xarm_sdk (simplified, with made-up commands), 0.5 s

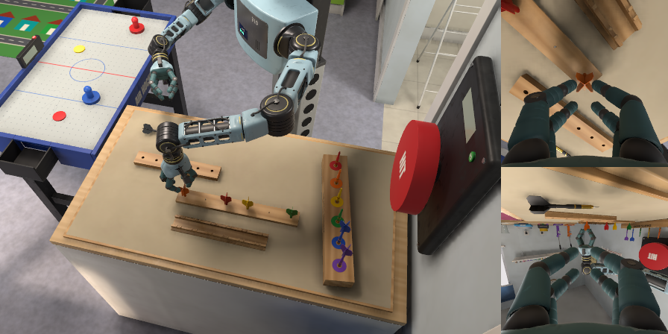R 452 -51 121, 33 92 -19, -94 34 0, 15, tips 18 -16 131, 19 16 131, -19 16 131, -19 -16 131. L 569 297 77, 0 0 -100, 100 -1 0, 20, tips 18 18 131, 19 -18 131, -19 -18 131, -19 18 131. Base. Camera 753 1015 1142, -31 -50 -81, -85 53 0
right.set_servo_cartesian([452.1, -51.4, 120.6, 179.3, 79.3, -110.6])
right.set_gripper_position(117)
right.move_thumb(18.2, -15.7, 131.3)
right.move_index(18.6, 15.9, 131.3)
right.move_middle(-18.6, 16.4, 131.4)
right.move_ring(-18.6, -16.1, 131.3)
left.set_servo_cartesian([569.4, 296.7, 76.7, -179.8, 0.0, 89.6])
left.set_gripper_position(151)
left.move_thumb(18.4, 17.6, 131.3)
left.move_index(18.6, -18.4, 131.2)
left.move_middle(-18.6, -17.9, 131.4)
left.move_ring(-18.6, 18.0, 131.1)
base.move(0.0, 0.0, 0.0)

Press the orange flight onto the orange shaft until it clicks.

right.set_servo_cartesian([452.3, -51.6, 120.5, 179.3, 79.3, -110.6])
right.set_gripper_position(118)
right.move_thumb(18.2, -15.8, 131.3)
right.move_index(18.6, 16.0, 131.4)
right.move_middle(-18.6, 16.3, 131.6)
right.move_ring(-18.6, -16.1, 131.5)
left.set_servo_cartesian([569.4, 297.2, 47.2, -179.8, 0.0, 89.7])
left.set_gripper_position(152)
left.move_thumb(18.4, 18.0, 131.6)
left.move_index(18.6, -18.8, 131.2)
left.move_middle(-18.6, -18.2, 131.5)
left.move_ring(-18.6, 18.1, 131.0)
